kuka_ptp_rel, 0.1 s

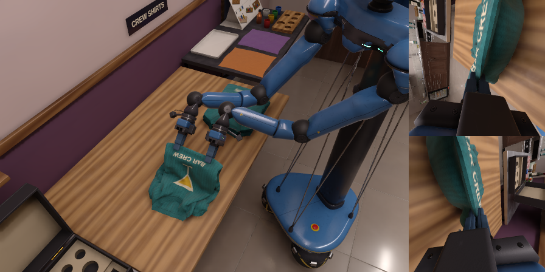R joints 3 37 70 34 -70 -135, 769 -130 156, 58 50 -65, 49 43 76, 8. L joints -36 38 67 -48 -91 -20, 667 -12 155, 58 50 -65, -49 -42 -76, 8. Torso joints 648. Base. Camera 953 796 1144, -23 -67 -70, -94 35 -3

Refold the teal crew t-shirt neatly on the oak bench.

R: PTP_REL {A1 0.54, A2 -1.17, A3 0.81, A4 0.04, A5 -0.32, A6 -0.56}
R: GRIP(5.9)
L: PTP_REL {A1 -0.77, A2 -0.53, A3 -0.32, A4 0.24, A5 -0.03, A6 1.18}
L: GRIP(4.9)
